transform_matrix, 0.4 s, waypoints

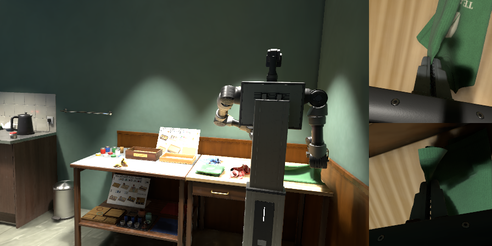R 448 -360 922, 32 -17 -93, -95 -1 -32, 4. L 438 3 935, 26 -34 -90, -96 -1 -27, 4. Base. Camera -1613 79 1423, 96 27 -12, 27 -96 3
right matrix: -0.042 -0.948 0.317 0.448 -0.985 -0.015 -0.173 -0.360 0.169 -0.319 -0.933 0.922; gripper: 0.004
left matrix: -0.079 -0.963 0.256 0.438 -0.939 -0.014 -0.342 0.003 0.333 -0.268 -0.904 0.935; gripper: 0.004
base: 0.000 0.000 0.000

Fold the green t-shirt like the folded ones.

right matrix: -0.005 -0.993 0.119 0.474 -0.985 -0.016 -0.173 -0.359 0.174 -0.118 -0.978 0.899; gripper: 0.001
left matrix: -0.010 -0.997 0.080 0.466 -0.963 -0.012 -0.269 0.003 0.269 -0.080 -0.960 0.908; gripper: 0.001
